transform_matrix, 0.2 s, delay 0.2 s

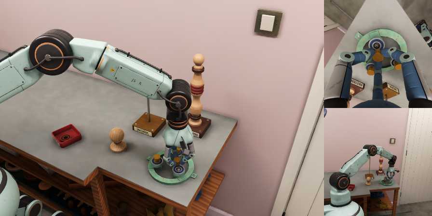R 286 -562 796, 0 0 -100, -16 99 0, 17, tips 0 -16 146, 14 8 146, -15 9 146. Base. Camera -357 -837 1496, 73 37 -57, 44 -90 -2
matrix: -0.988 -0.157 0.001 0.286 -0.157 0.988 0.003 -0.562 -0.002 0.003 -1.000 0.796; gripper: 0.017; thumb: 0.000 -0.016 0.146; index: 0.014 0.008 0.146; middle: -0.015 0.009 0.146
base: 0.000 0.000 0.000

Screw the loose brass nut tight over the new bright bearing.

matrix: -0.967 -0.256 0.000 0.281 -0.256 0.967 0.004 -0.569 -0.001 0.004 -1.000 0.790; gripper: 0.002; thumb: 0.000 0.004 0.135; index: -0.012 -0.006 0.129; middle: 0.010 -0.005 0.129
